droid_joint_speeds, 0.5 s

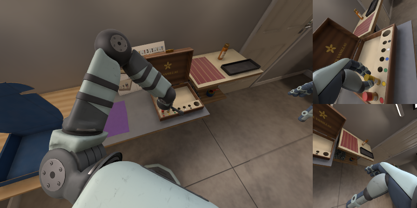R joints 160 52 56 111 77 -16 -35, 458 -279 383, -1 0 -100, 100 0 -1, 81, tips 13 -10 103, 18 89 104, 3 90 105, -11 90 102. L joints 122 11 40 117 48 25 15, 487 107 84, -1 0 -100, -99 -11 1, 13, tips 13 -26 104, 21 -51 105, 5 -51 105, -9 -36 46. Torso joints 787. Base. Head 24 55. Camera 120 28 650, 52 23 -82, 41 -91 0

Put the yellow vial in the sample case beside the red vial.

[0.00, 0.00, 0.00, 0.00, 0.00, 0.00, 0.00, 0.00, 0.000, 0.000, 0.000, 0.000, 0.000, 0.000, 0.000, 0.000, 0.000, 0.000, 0.000, 0.000, -0.06, -0.02, -0.02, -0.03, -0.02, 0.05, 0.00, 0.69, 0.001, 0.018, 0.000, 0.001, -0.016, 0.000, 0.001, -0.017, 0.000, 0.000, 0.002, 0.006, 0.000, 0.000, 0.000, 0.000, 0.00, 0.00]
